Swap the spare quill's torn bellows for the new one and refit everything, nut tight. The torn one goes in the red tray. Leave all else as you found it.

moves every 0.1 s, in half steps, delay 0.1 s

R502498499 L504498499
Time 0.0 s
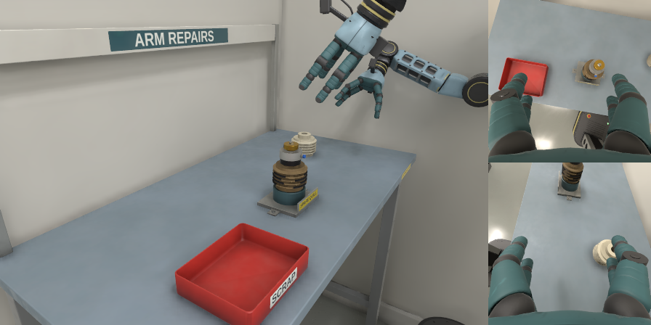C522 R588566530448567447419482556112t519434631i519566631m481566631r481434631e676552518 L534530420452584525544498590112t519566631i519434631m481434631r481566631e611467350

B500503502
B500511506
B500523512
B499534518
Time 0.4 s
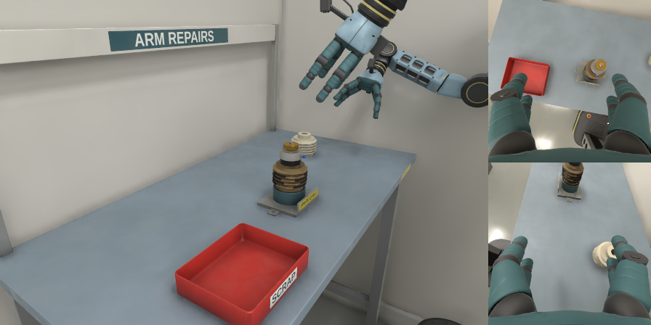C522 R584566526449566445418482555112t519434631i519566631m481566631r481434631e672552515 L533529415451584524542499591112t519566631i519434631m481434631r481566631e610467346

B499544524
B499550527
B498554529
B498555530
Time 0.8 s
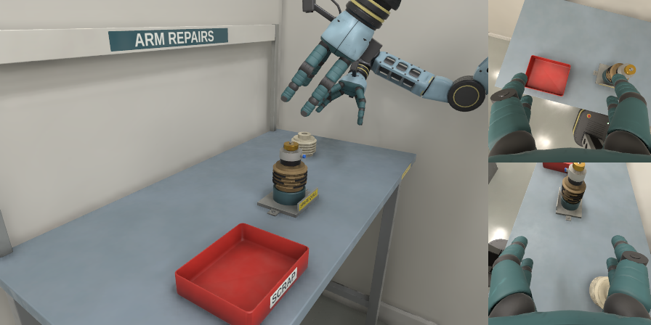C522 R562566503453567442414482548112t519434631i519566631m481566631r481434631e652552499 L519530388450584521535498594112t519566631i519434631m481434631r481566631e603467327

B498554530
B499550528
R505500503 B499544524
B499536519
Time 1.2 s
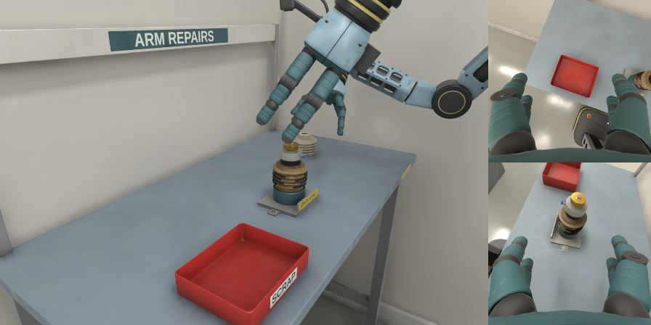C522 R544565480458567439411482542112t519434631i519566631m481566631r481434631e636552486 L510530362448584517528498596112t519566631i519434631m481434631r481566631e599467310

B499525513
B500513507
hold
L507496509
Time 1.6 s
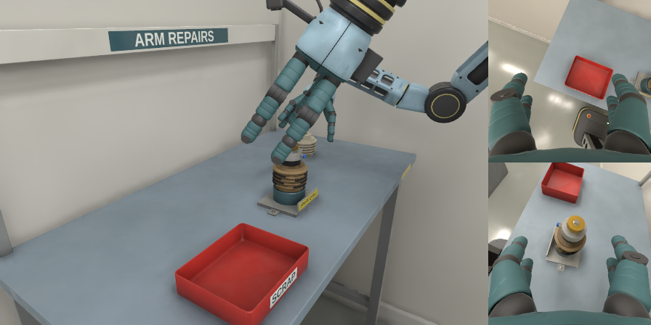C522 R537566469460567437410482539112t519434631i519566631m481566631r481434631e626552476 L507530350448584515524498597112t519566631i519434631m481434631r481566631e596467299

hold
hold
hold
hold
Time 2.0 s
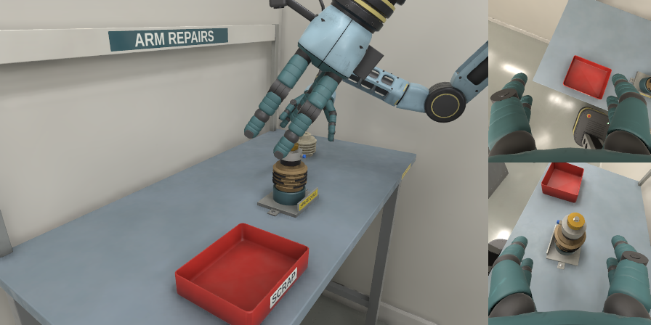C522 R537566470460567437410482539112t519434631i519566631m481566631r481434631e626552476 L507530352448584515525498597112t519566631i519434631m481434631r481566631e596467299

hold
hold
hold
hold
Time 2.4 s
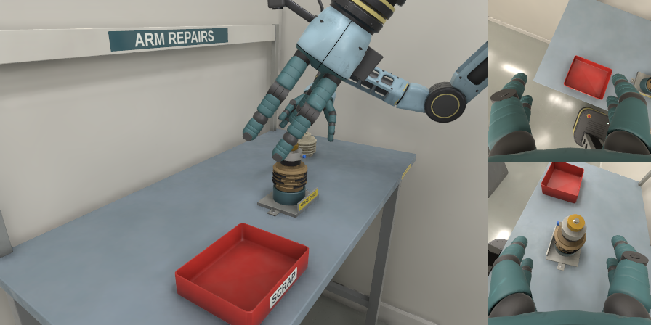C522 R537566470460567437410482539112t519434631i519566631m481566631r481434631e626552476 L507530351448584515525498597112t519566631i519434631m481434631r481566631e596467299

hold
hold
R497484488499502496500t500512500i500488500m500488500r500512500 L490504507502502499500t500495500i500505500m500505500r500495500
R492468477495504489500 L474510520504502499500
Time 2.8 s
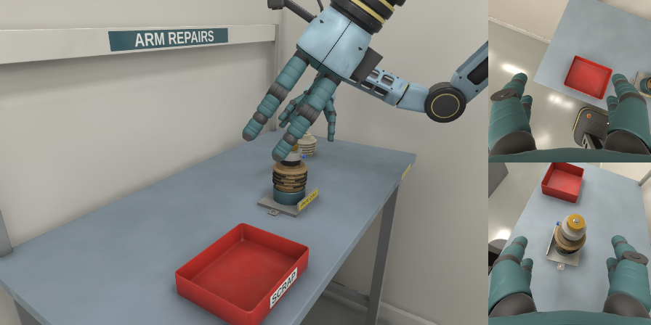C522 R537565470460567437410483539112t519436631i519564631m481564631r481436631e626552476 L506530351448584515525498597112t519565631i519435631m481435631r481565631e595467299

R482446457492508479500t500511500i500489500m500489500r500511500e463476500 L448526538507504496500t500495500i500505500m500505500r500495500
R472430437489512470500t500510499i500490499m500490499r500510499e452464505 L426542554510506493500t500495500i500505500m500505500r500495500
R466412416490518457500t500511500i500490500m500490500r500510500e440446517 L411558573510510491500t500499500i500501500m500501500r500499500
R465404400492526444500t500511500i500489500m500489500r500511500e430428526 L409568590510510491500t500491502i500514503m500514503r500486503
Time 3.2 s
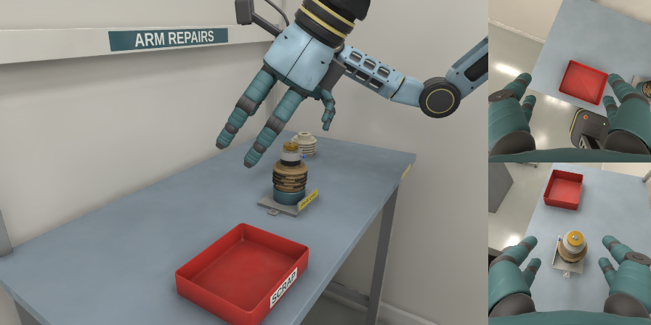C522 R532555460467570436411499545082t519452631i519550631m481550631r481450631e619546476 L495536359452585521528492596101t519559631i519441631m481441631r481559631e578472299

R473410391498540428500t500512500i500489500m500489500r500511500e424412526 L417574604506512492500t500499500i500502500m500502500r500498500
R482428393505556415500t500511500i500489500m500489500r500511500e420398518 L429574616504512493500t500489501i500517502m500517502r500483502
R490458413517572412500t500504500i500489500m500489500r500511500e428392516 L442572627500512492500t500503499i500496499m500496499r500504499
R495490439528584415500t500505500i500496500m500496500r500504500e440390517 L455570633496512493500t500491501i500513501m500513501r500487501
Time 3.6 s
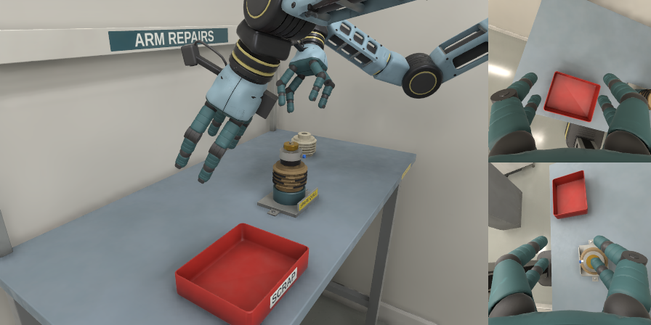C522 R528542442485582445435533568057t519464631i519538631m481538631r481462631e606531480 L481549377459587526534488593084t519552632i519451633m481451633r481549633e554489305

R497522476538594427500i500495500m500496500r500505500e456406513 L466568638495512495500t500505499i500492498m500492498r500508498
R498544507543602438500t500509499i500490498m500490498r500510498e465422502 L476564644491514496500t500504499
R496558537545606452500t500501500i500498500m500498500r500502500e477448494 L486558649489514499500
R494562554546604464500e483466484 L497550652488516501500
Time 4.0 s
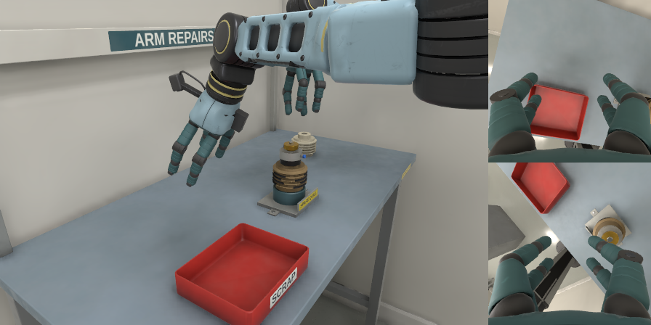C522 R527549441497596472496528596044t519470631i519530631m481530631r481470631e599517481 L475561400465590525540490591095t519556631i519445632m481445632r481555632e538509323

R494558560541594476500e489482482 L507542648487514504500
R494550558535580486500 L513534635487514506500
R497538547527560494500 L514524608489512505500
R498526536520542498500 L514514577493508504500
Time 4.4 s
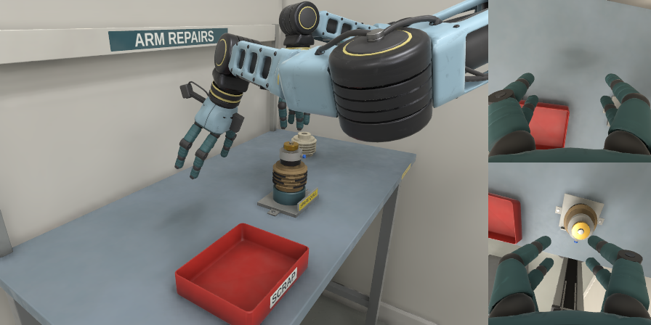C522 R526558451500600494544505589050t519467631i519533631m481533631r481467631e598515478 L476568423466592521548497588097t519557631i519443631m481443631r481557631e531518343

R502514520512524499500 L510506543495506504500
R502506508506512500500 L508500521
hold
L502498501501500502500
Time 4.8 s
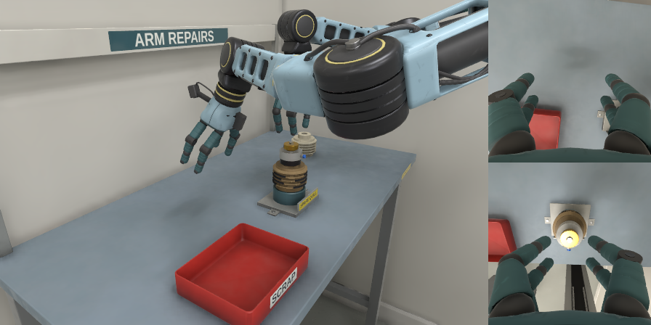C522 R525560454500600500554500584050t519467631i519533631m481533631r481467631e598515478 L477569428465592520550500587097t519557631i519443631m481443631r481557631e530520348

hold
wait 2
R504498501
R509498502 L506496500
hold
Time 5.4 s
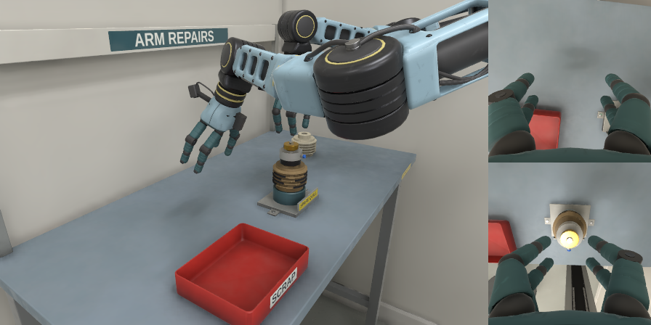C522 R525560454500600500554500584050t519467631i519533631m481533631r481467631e598515478 L476569428465591520550500587097t519557631i519443631m481443631r481557631e530520349

L506496500
hold
hold
R502512499t500505500i500495500m500495500r500505500
R498526501
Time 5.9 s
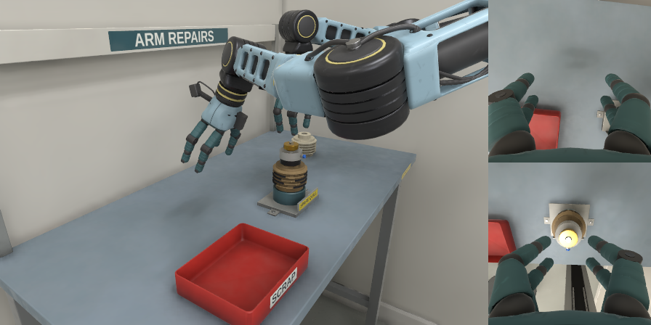C522 R526560454500600500554500584050t519467631i519533631m481533631r481467631e598516478 L477568428465591520550500587097t519557631i519443631m481443631r481557631e530520348

R498542501t500505500i500495500m500495500r500505500
R498552501t500505500i500494500m500494500r500506500
R501550502500500500500t500505500i500494500m500494500r500506500
R502542501t500505499i500493498m500493498r500507498
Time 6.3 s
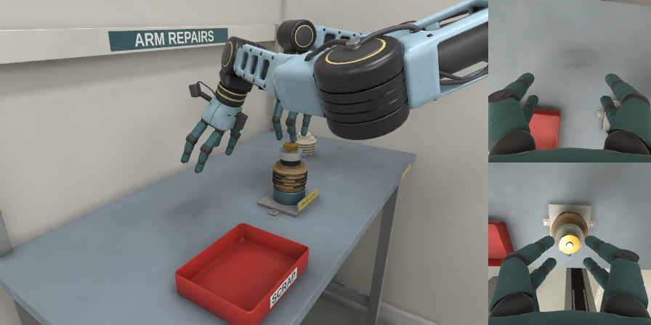C522 R525566454500600500554500584039t519473631i519528632m481528632r481472632e598517477 L477568428465591520550500587097t519557631i519443631m481443631r481557631e530520348

R504526501t500514496i500479493m500479493r500521493
Rt500501500i500499500m500499500r500501500
hold
Ri500509503m500508503r500492503
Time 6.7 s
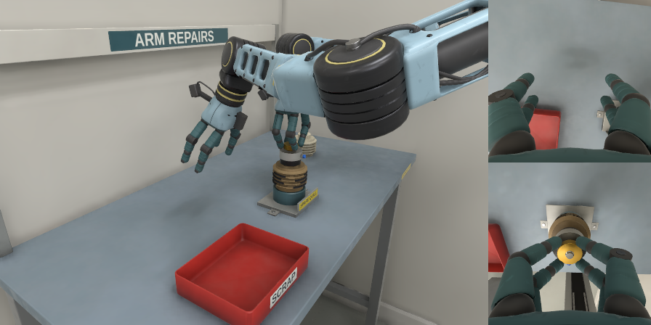C522 R525572454500600500554500584019t519481630i519517629m481517629r481483629e599519476 L477568428465591520550500587097t519557631i519443631m481443631r481557631e530520348

Ri500505501m500505501r500495501
Rm500502500r500498500
Rt500511500i500489500m500492500r500509500
Rt500503499i500496499m500495499r500505499
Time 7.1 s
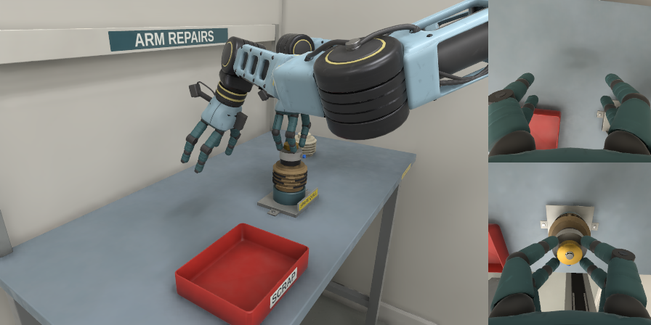C522 R525572454500600500554500584030t519477631i519523631m481523631r481477631e599519476 L477568428465591520550500587097t519557631i519443631m481443631r481557631e530520348

Rt500509497i500486496m500485496r500515496
Rt500505500i500495500m500495500r500505500
Rt500503501i500497501m500500501r500501501
Rt500501500i500496499m500496499r500505499
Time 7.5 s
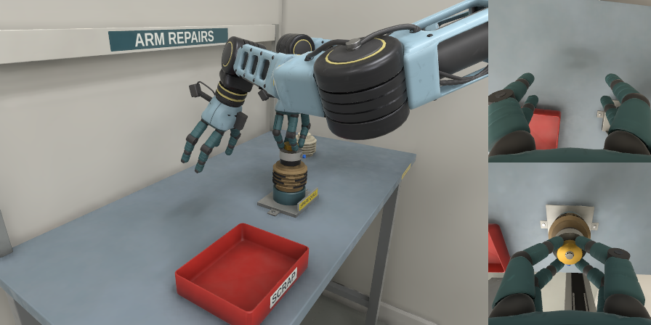C522 R525572454500600500554500584014t519485630i519515631m481516631r481484631e599519476 L477568428465591520550500587097t519557631i519443631m481443631r481557631e530520348

Rt500508495i500484492m500483492r500517492
Rt500514493i500476487m500475487r500525487
R502500499500492500500t500510495i500481491m500481491r500520491
R502498499500480500500i500483492m500483492
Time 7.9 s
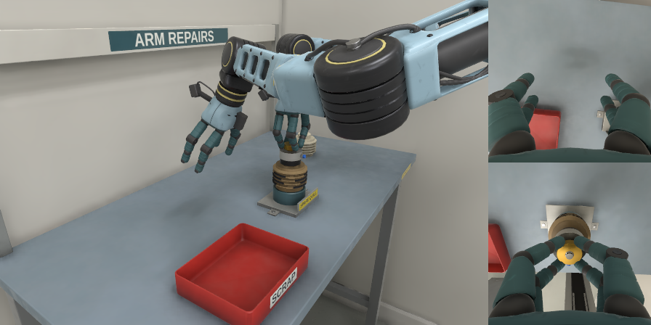C522 R525572454500600500554500584010t519487629i519513630m481513630r481486630e599519476 L477568428465591520550500587097t519557631i519443631m481443631r481557631e530520348

R502498499500458500500
R502498499500432500500t499510496i500480490m500480490r500521489
R502498499498402501500t499512495i500477488m500477489r500524487
R502496499498376501500t499513494i500475486m500475487r500527485e498484509
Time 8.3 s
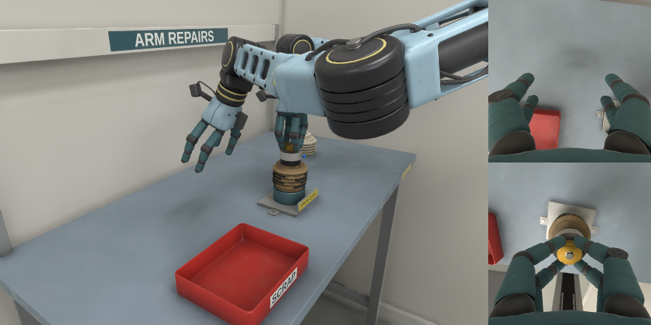C522 R525572454501600500530500595010t519487629i519513630m481513630r481486630e598519476 L477568428465591520550500587097t519557631i519443631m481443631r481557631e530520348

R504496501498358501500
R504496501500348500500t500513494
R504496499500346500500
R504496499498346501500
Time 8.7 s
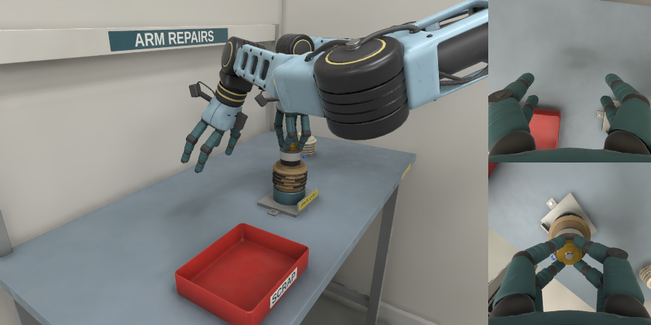C522 R525572454501600500462500592009t519487629i519513629m481513629r481486630e598517477 L477568428465591520550500587097t519557631i519443631m481443631r481557631e530520348

R504496499498346501500
R504496499498346501500e497486503
R504496499498346501500
R504496501498346501500
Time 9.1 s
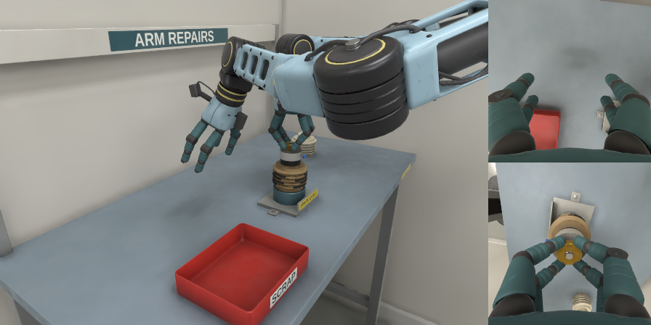C522 R525572454500600500404500528009t519487629i519513629m481512629r481486630e598516478 L477568428465591520550500587097t519557631i519443631m481443631r481557631e530520348

R504496501500346500500
R504496501500346500500e496484501
R504496501500346500500
R504496501498346501500
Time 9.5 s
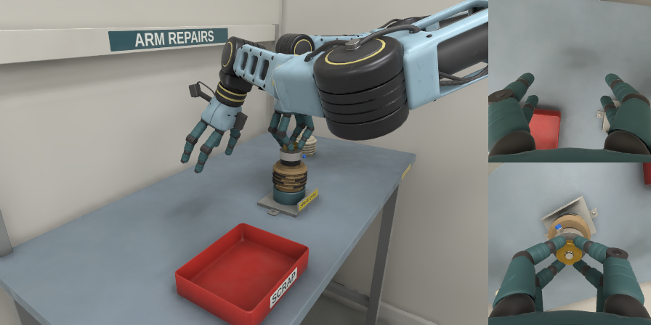C522 R525572454500600500425500434009t520487629i519513629m481512629r481486630e598513479 L477568428465591520550500587097t519557631i519443631m481443631r481557631e530520348

R504496501498346501500
R502496501500346500500
R502498501500346500500
R502498501500346500500e495484495
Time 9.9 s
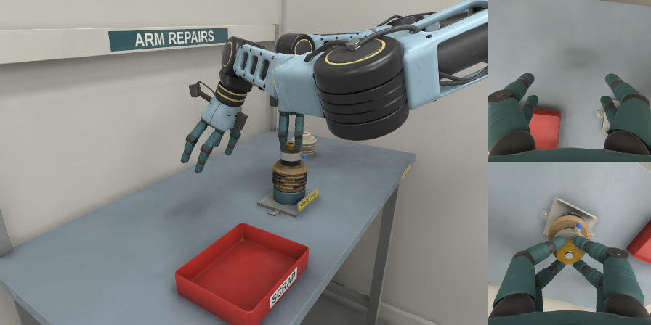C522 R525572454500600500492500400009t520487629i519513630m481512629r481486630e597512480 L477568428465591520550500587097t519557631i519443631m481443631r481557631e530520348

R502498501500346500500
R502496501500346500500
R502496501500346500500
R502498501500346500500
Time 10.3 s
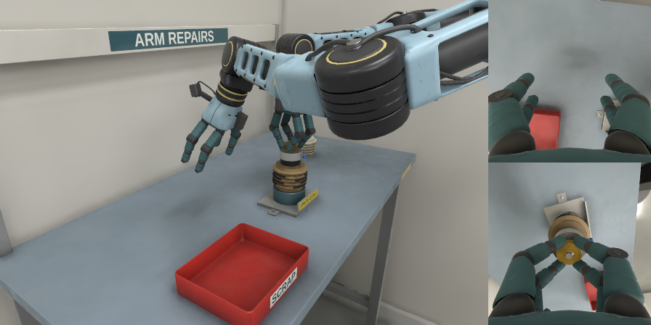C522 R525572454500600500580500440009t520488629i519513630m481512629r481486630e597510480 L477568428465591520550500587097t519557631i519443631m481443631r481557631e530520348

R502498501500372500500
R502498501500418500500
hold
hold
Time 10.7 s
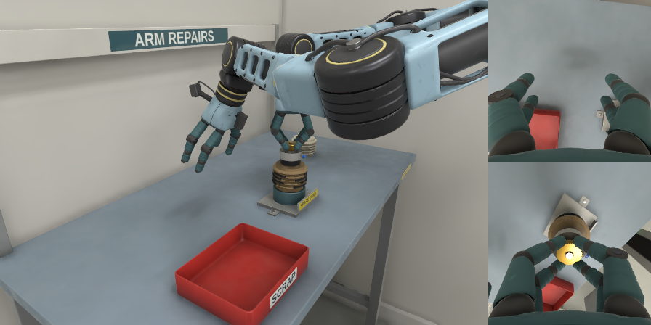C522 R525572454501600500600499503009t520488629i519513630m481512629r481486630e597510480 L477568428465591520550500587097t519557631i519443631m481443631r481557631e530520348

hold
hold
Rt499509496i501481490m501482491r501521489
Rt500503499i500493498m500494498r500507498
Rt500499500i500501500m500501500r500499500
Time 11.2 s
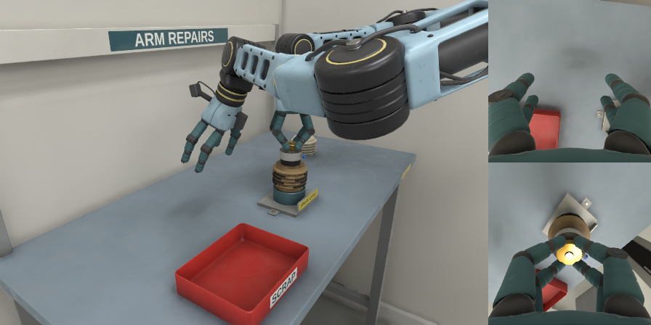C522 R525572454501600500600499505009t520488629i519513630m481512629r481486630e597510480 L477568428465591520550500587097t519557631i519443631m481443631r481557631e530520348

Rt500497500i500503500m500503500r500497500
Rt500495500i500504500m500504500r500495500
hold
hold
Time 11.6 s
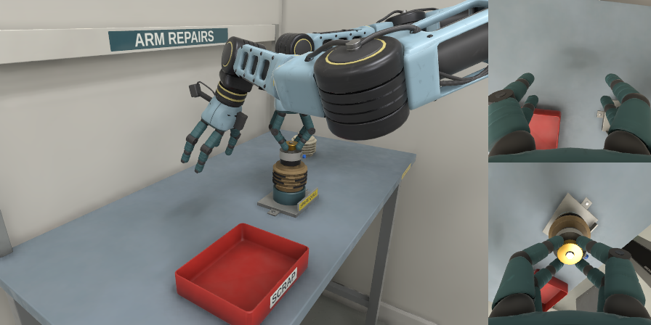C522 R525572454501600500600499505018t520484629i519517630m481516630r481482630e597510480 L477568428465591520550500587097t519557631i519443631m481443631r481557631e530520348

R504498501t500499500r500499500
R504498501500508500500t500501500
R504498501501550502500t500501500
R504498501501598502500e498498499
R504498501500632500500
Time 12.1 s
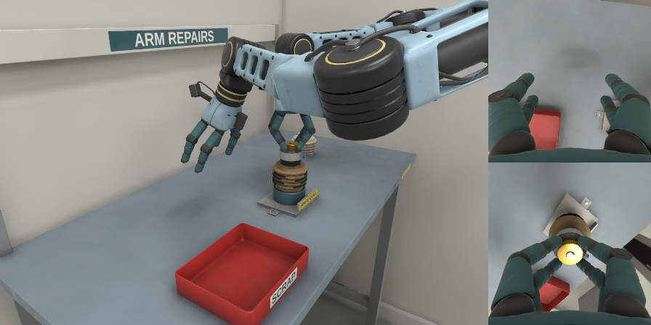C522 R525571454500600500600500490020t520483629i519519630m481518630r481481630e597510480 L477568428465591520550500587097t519557631i519443631m481443631r481557631e530520348

R504498501500646500500
R504498499500652500500
R504500499500654500500t500498501i500502500m500502500r500499500
R504500499500654500500
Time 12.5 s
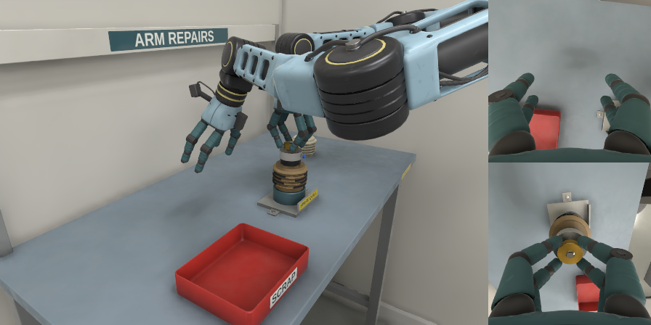C522 R525571454500600500560500420020t520483629i519519630m481518630r481481630e597511480 L477568428465591520550500587097t519557631i519443631m481443631r481557631e530520348

R504500501500654500500t499497501i500502500m500503500r500498500e498504494
R504498501500654500500t499497501i500502501m500503501
R504498501500654500500t499497501r500498501
R504498501500654500500i500502501
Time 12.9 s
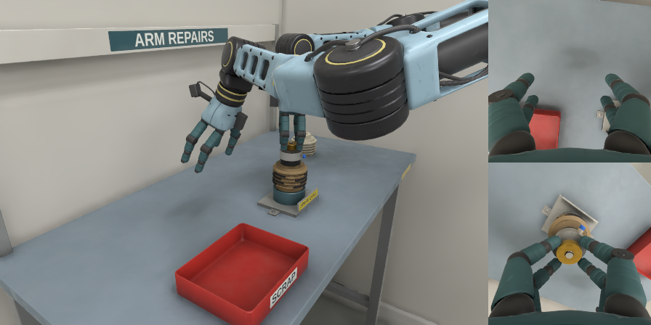C522 R525572454500600500486500401024t519480630i519521630m481521630r481479630e597512479 L477568428465591520550500587097t519557631i519443631m481443631r481557631e530520348

R504500501500652500500m500501500
R504500501502652499500t500499500i500501500m500501500
R504500501500652500500e496504493
R504498499500654500500
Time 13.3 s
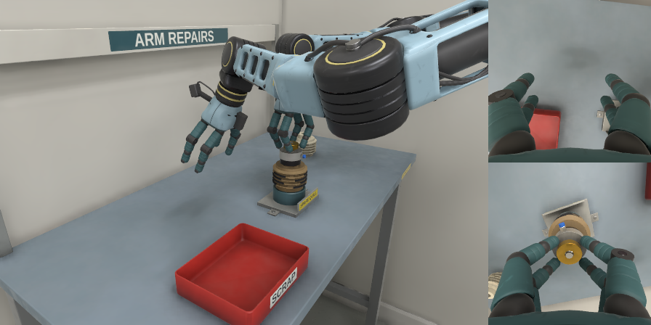C522 R525572454500600500414500448028t519478631i519522631m481522631r481478631e598514479 L477568428465591520550500587097t519557631i519443631m481443631r481557631e530520348

R504498501500654500500
R504498501500654500500
R504500501502654499500
R504500499502654499500
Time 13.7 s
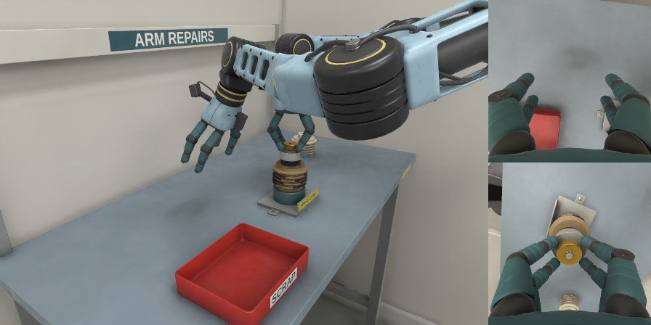C522 R525572454501600499410501544029t519478631i519523631m481522631r481478631e598516478 L477568428465591520550500587097t519557631i519443631m481443631r481557631e530520348

R504498499502654501500e500506492
R504498501502652501500
R504498501501652502500
R504500501500652500500
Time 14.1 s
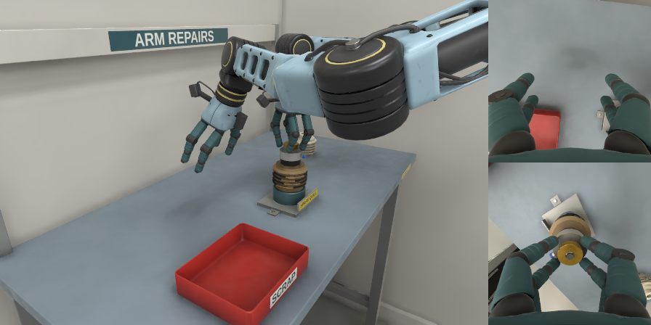C522 R525572454500600500467500595029t519478631i519523631m481523631r481478631e598517477 L477568428465591520550500587097t519557631i519443631m481443631r481557631e530520348

R504500501500646500500
R504500501500604500500
R504498501500558500500
R504498499
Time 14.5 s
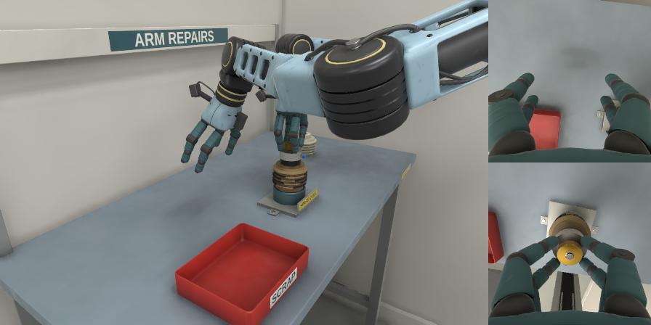C522 R525572454500600500550500587029t519478631i519523631m481523631r481478631e599519475 L477568428465591520550500587097t519557631i519443631m481443631r481557631e530520348

hold
hold
hold
Rt500504500i500495500m500495500r500506500
hold
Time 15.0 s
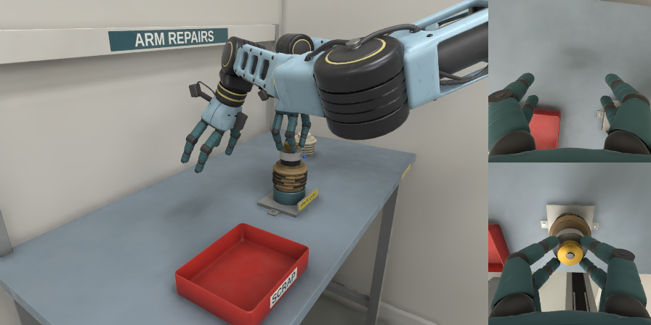C522 R525572454501600499554500584028t519478631i519522631m481522631r481478631e599519475 L477568428465591520550500587097t519557631i519443631m481443631r481557631e530520348

Rt500504500i500495500
Rt500504500i500495500m500495500r500505500
Rt500504500i500495500m500495500
Rt500504500
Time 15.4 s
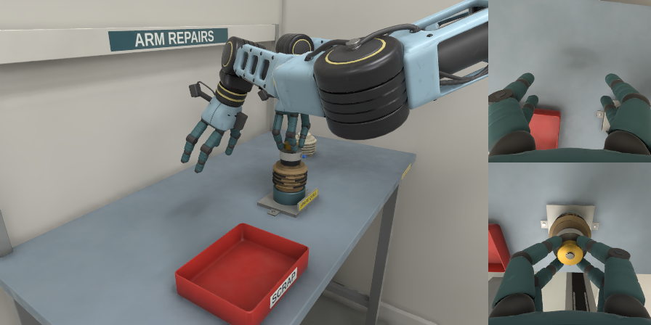C522 R525572454500600499554500584017t519484631i519517631m481517631r481484632e599519475 L477568428465591520550500587097t519557631i519443631m481443631r481557631e530520348

Rt500501499i500496498m500496498r500505498
Rt500503498i500491496m500492496r500510496
R504498501500472500500t500504498i500490496m500490496r500511495
R504498501501426502500i500491497m500491497r500510496e493488506
R504498501501382502500i500492497
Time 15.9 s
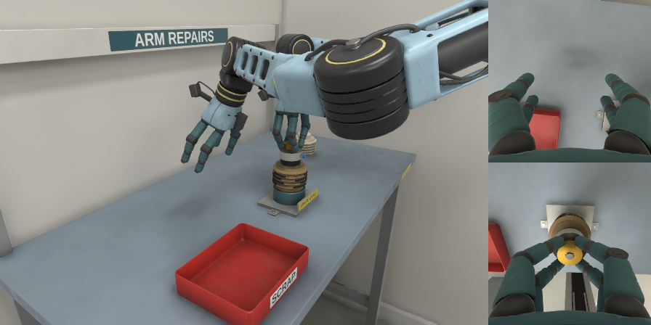C522 R525572454501600500548500588013t519485630i519514630m481515630r481486631e599519476 L477568428465591520550500587097t519557631i519443631m481443631r481557631e530520348

R504498499501358502500t500504499i500491497r500510496
R502498501500350500500i500490496m500490496r500512495
R502498501500348500500t500506498i500488495m500489496r500513495
R502496501500346500500m500488495r500514494
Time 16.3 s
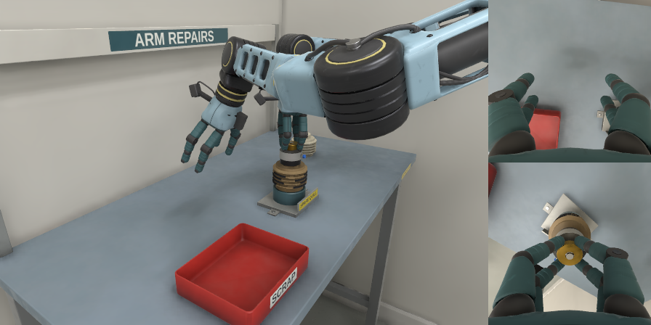C522 R525572454500600500471500596012t519486630i519514630m481515630r481486631e598517477 L477568428465591520550500587097t519557631i519443631m481443631r481557631e530520348

R502496501498346501500e493482504
R502496501498346501500
R502498501500346500500
R504496499500346500500m500489496
